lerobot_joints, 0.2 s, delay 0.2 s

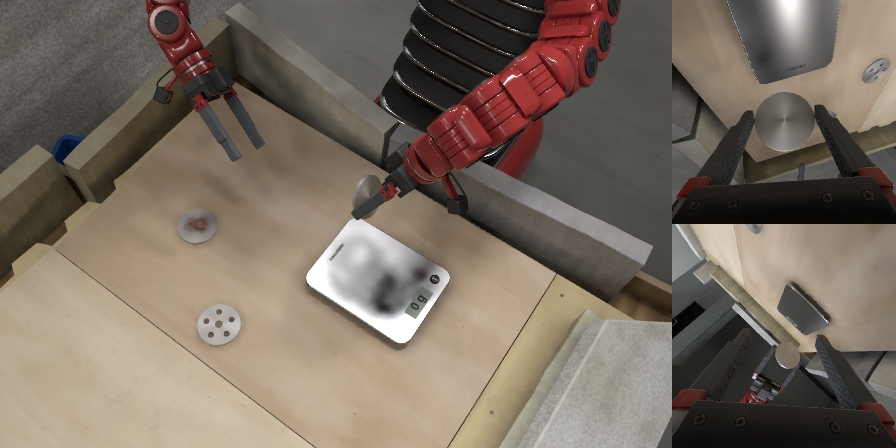R joints 3 12 14 9 -98 31 30, 611 -118 182, 24 83 -51, -78 -15 -61, 80. L joints -4 5 17 24 58 -32 -84, 556 112 164, 18 -43 -89, 98 -5 22, 75. Torso joints 656. Camera 1068 387 1106, -40 -28 -87, -59 81 1
{"right_j1.pos": 2.6, "right_j2.pos": 12.0, "right_j3.pos": 14.1, "right_j4.pos": 9.5, "right_j5.pos": -98.5, "right_j6.pos": 30.6, "right_j7.pos": 30.4, "right_grip.pos": 100, "left_j1.pos": -3.5, "left_j2.pos": 5.3, "left_j3.pos": 16.6, "left_j4.pos": 23.5, "left_j5.pos": 58.2, "left_j6.pos": -31.6, "left_j7.pos": -84.4, "left_grip.pos": 94, "t1.pos": 656.1}

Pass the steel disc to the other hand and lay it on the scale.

{"right_j1.pos": 8.5, "right_j2.pos": 12.0, "right_j3.pos": 10.8, "right_j4.pos": 10.2, "right_j5.pos": -104.0, "right_j6.pos": 30.8, "right_j7.pos": 31.2, "right_grip.pos": 100, "left_j1.pos": -13.5, "left_j2.pos": 4.5, "left_j3.pos": 21.3, "left_j4.pos": 23.3, "left_j5.pos": 54.4, "left_j6.pos": -29.6, "left_j7.pos": -94.5, "left_grip.pos": 81, "t1.pos": 658.5}
